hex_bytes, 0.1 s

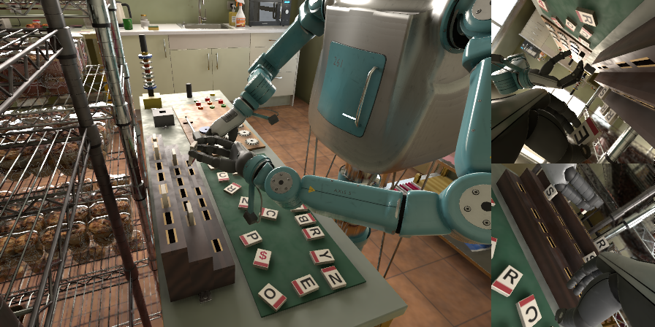R -72 413 706, -24 97 4, -77 -17 -61, 35, tips 15 22 124, 21 72 125, 4 72 126. L -96 307 542, -98 -16 13, -12 -9 -99, 28, tips 15 -23 125, 21 -65 126, 4 -66 125. Base. Camera 501, 1 53 85, 100 -3 0

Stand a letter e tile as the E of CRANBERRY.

8137CE84C86A84C8B6A0D80080080080080080080080080082C7BD8C072080B7DDDC9800800800800800800800800800800800800
